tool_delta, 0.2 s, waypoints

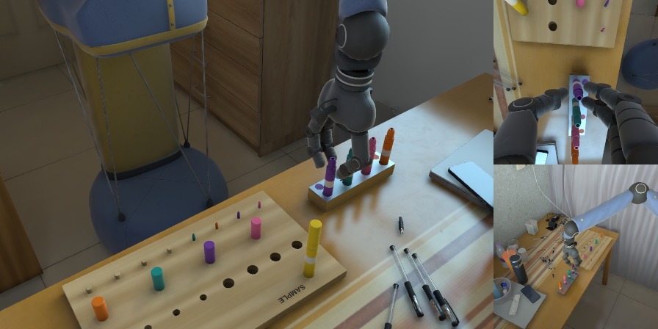R 170 572 697, -4 100 4, -57 -5 82, 24, tips 0 -24 177, 15 23 178, -15 22 178. Base. Camera 686, 0 64 77, 100 0 0

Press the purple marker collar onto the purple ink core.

R500500500500500500508t500498500i500504500m500505500 B500500500
